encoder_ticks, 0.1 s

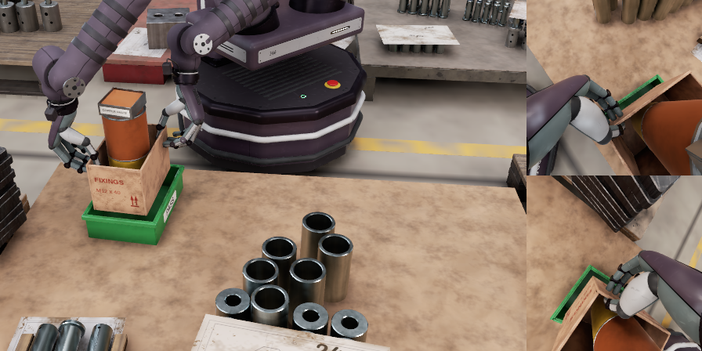R joints 44 48 -47 80 34 49 45, 199 -716 178, 41 43 -80, -64 -50 -59, 8, tips 15 30 139, 21 53 140, 4 54 140, -13 51 135, -27 52 121. L joints -55 96 37 51 110 -55 -37, 213 -526 181, -29 -57 -77, -73 -39 56, 8, tips 15 -27 139, 21 -50 140, 4 -51 140, -12 -48 136, -28 -48 121. Torso joints 44. Camera 1351 -1186 969, -62 54 -57, 65 76 1
2549,2596,1516,2964,2435,2606,2564,8,15,30,139,21,53,140,4,54,140,-13,51,135,-27,52,121,1427,3145,2467,2634,3302,1424,1622,8,15,-27,139,21,-50,140,4,-51,140,-12,-48,136,-28,-48,121,44

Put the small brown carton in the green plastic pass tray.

2589,2635,1552,2933,2458,2597,2553,0,15,51,132,19,39,134,4,42,134,-12,48,135,-27,52,121,1437,3182,2463,2619,3293,1464,1619,0,15,-49,132,19,-35,133,5,-42,136,-12,-43,134,-28,-48,121,45
